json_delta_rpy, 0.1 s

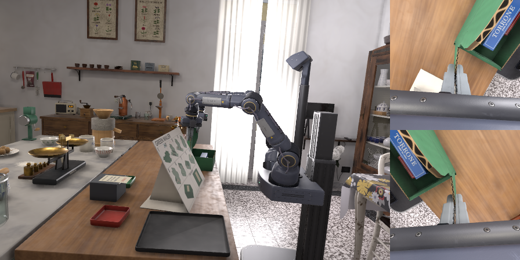R 587 -139 189, 6 14 -99, 91 -41 0, 2. L 590 150 189, 6 -13 -99, -92 -39 -1, 2. Base. Camera 375 1660 463, 12 -98 -15, -99 -13 6

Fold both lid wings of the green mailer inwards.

{"right": {"position": {"x": -7.0, "y": 5.5, "z": 0.0}, "rotation": {"roll": -0.1, "pitch": 0.0, "yaw": -10.7}, "grip": 0.00}, "left": {"position": {"x": -6.4, "y": -5.0, "z": -0.1}, "rotation": {"roll": -0.1, "pitch": 0.0, "yaw": 10.7}, "grip": 0.00}}
